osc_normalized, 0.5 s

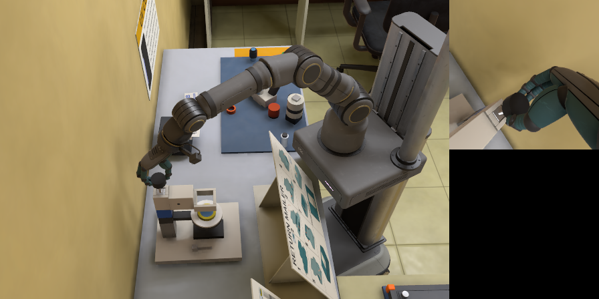R 656 -6 291, -2 -1 -100, 98 -18 -1, 31, tips 12 15 105, 18 59 105, 3 58 105. Base. Camera 792 702 1225, -27 -59 -76, -89 45 -3

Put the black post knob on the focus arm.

[-0.002, 0.000, -0.009, 0.000, 0.000, 0.000, 0.60, 0.000, 0.000, 0.000, 0.000, 0.000, 0.000, 0.004, 0.011, 0.004, 0.000, 0.000, 0.000]
